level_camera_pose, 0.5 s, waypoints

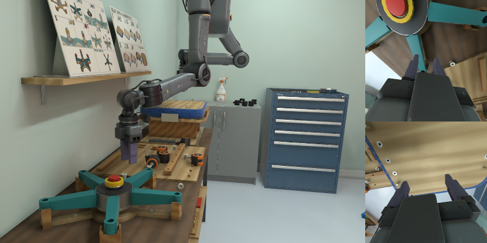R 14 162 1893, 0 100 0, 15 0 99, 94. L -180 335 1015, 0 100 -1, -66 1 75, 38. Base. Camera 474, 1 19 98, 100 -3 0
R503541723500600500515500599094 L455584504500600499434501575038 B500500500

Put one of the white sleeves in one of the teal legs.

L460588525500600499511501599038
